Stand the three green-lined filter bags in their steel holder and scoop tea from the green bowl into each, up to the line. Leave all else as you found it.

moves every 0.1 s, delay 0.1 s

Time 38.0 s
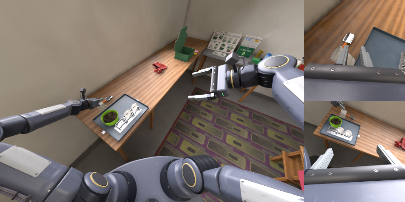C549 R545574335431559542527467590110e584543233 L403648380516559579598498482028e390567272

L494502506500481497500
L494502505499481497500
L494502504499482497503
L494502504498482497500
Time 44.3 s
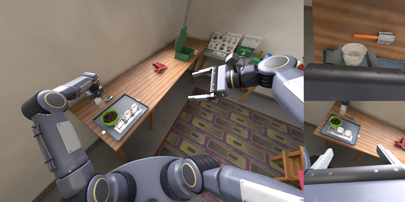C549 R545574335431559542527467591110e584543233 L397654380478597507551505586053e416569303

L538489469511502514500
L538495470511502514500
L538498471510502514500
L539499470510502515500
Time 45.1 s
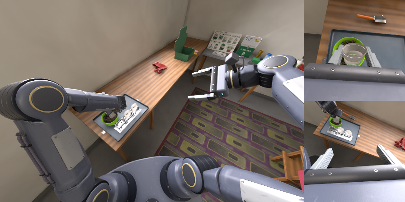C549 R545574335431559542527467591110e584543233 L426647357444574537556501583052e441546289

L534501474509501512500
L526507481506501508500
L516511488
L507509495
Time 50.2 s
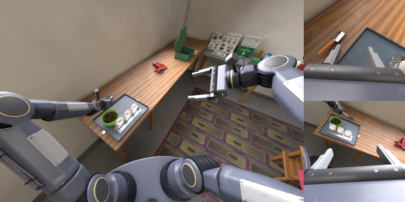C549 R545574335431559542527467590110e584543233 L421650380502560580600502496064e413554285

L479497528500519499500
L479497528500519499500
L479498526500519499500
L484499520499515499500
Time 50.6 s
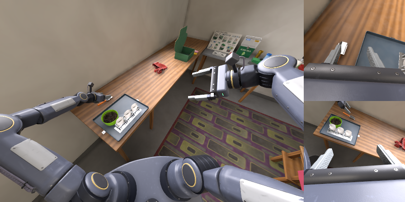C549 R545574335431559542527467590110e584543233 L410648394528561574593501464064e390574281

L490500513499511500500
L498499507500506500500
hold
hold
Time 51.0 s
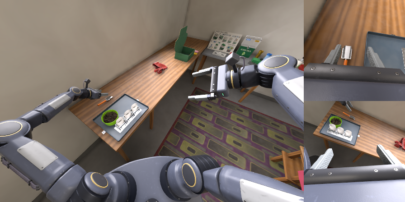C549 R545574335431559542527467590110e584543233 L405648399538562569588500452064e384588284

hold
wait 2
L503500499
hold
hold
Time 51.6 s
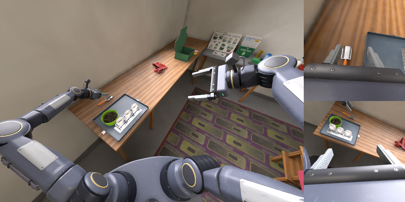C549 R545574335431559542527467590110e584543233 L406648399538562569588500452064e384588284

hold
B497504500
B490513501
B481526502
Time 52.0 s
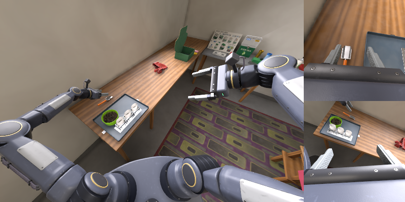C549 R545574335431559542527468591110e584543233 L405648398538562569588500452064e384587284

B474536503
B472539503
B475534502
B483523501
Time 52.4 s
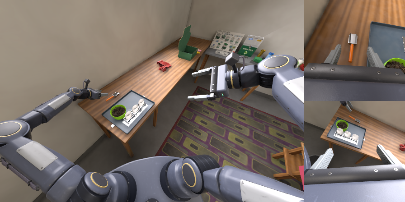C549 R545573335431559542527467590110e586543235 L406648399538561569588500452064e387588286

B492510501
hold
hold
hold
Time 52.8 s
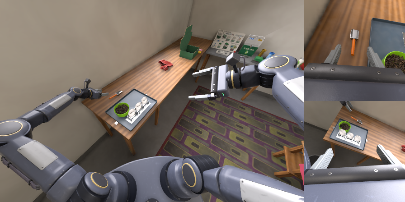C549 R546574335431559542528467590110e584543234 L406648399538561569588500452064e385587285

hold
hold
hold
hold
R502501499 L503510502500501500496
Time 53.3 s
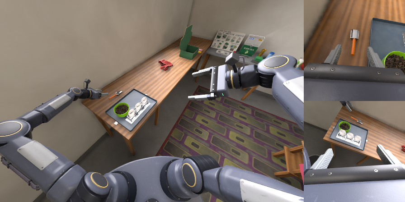C549 R545574335431559542527467590110e584543233 L406648399538562569588500452064e385588284

L504521505500501500488
L506535509500502500500
L508543512500502500479
L511542516500502501500
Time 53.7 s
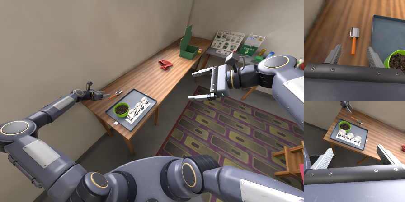C549 R545574335431559542527467590110e584543233 L406654400539561569587500451064e384594288

L513535519500501501484
L514527519
L512520517500500500494
L510515514e505527508
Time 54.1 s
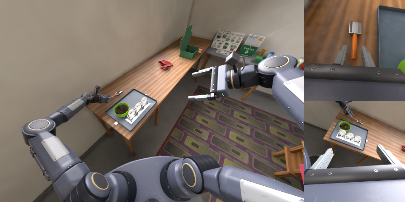C549 R545574335431559542527467590110e584543233 L411672409540562568586500449034e388606297

L509512512e505523507
L506507506
hold
hold
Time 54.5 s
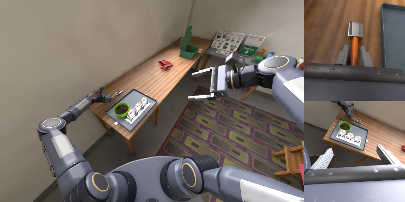C549 R545574335431559542527467590110e584543233 L414677414541562567586500448028e392613302

L502499499501500500472
hold
hold
hold
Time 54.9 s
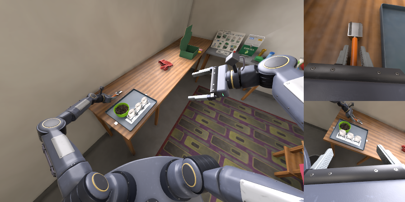C549 R545574335431559542527467590110e584543233 L414677414541561568586500449028e391613302

hold
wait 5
L500499499
hold
hold
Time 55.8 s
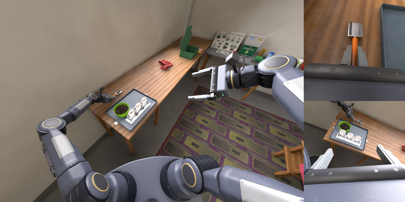C549 R545574335431559542527467590110e584543233 L414677414541561568586500448013e391613302

hold
L502489499499499501500
L502477498497499502500
L504465492495500503500
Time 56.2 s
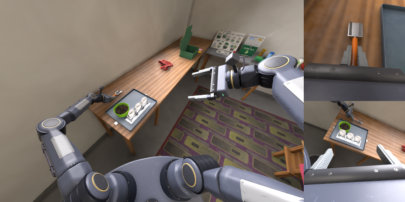C549 R545574335431559542527467591110e584543233 L414676414540562568586500449013e391611301

L505461482493500504500
L507465467490500506500
L509476455488500507500e498452475
L510482450487499507500e500457473
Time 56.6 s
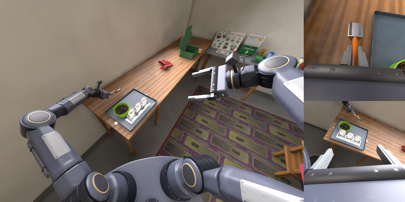C549 R545574335431559542527467591110e584543233 L415660406536570561586500450013e393590298

L509484450486499507500
L510483450486499507500
L511484452486500507500
L511484451486500507500
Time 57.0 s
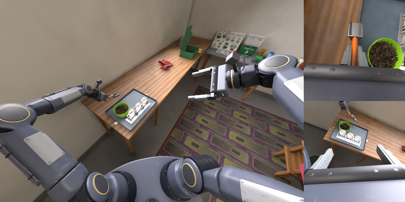C549 R545573335431559542527467591110e584543233 L418652386527584547587500451013e398569288

L511484452486499507500e509473475
L512484451486499507500e509476475
L512486453487499507500e509479477
L512487455487500507500e510482478
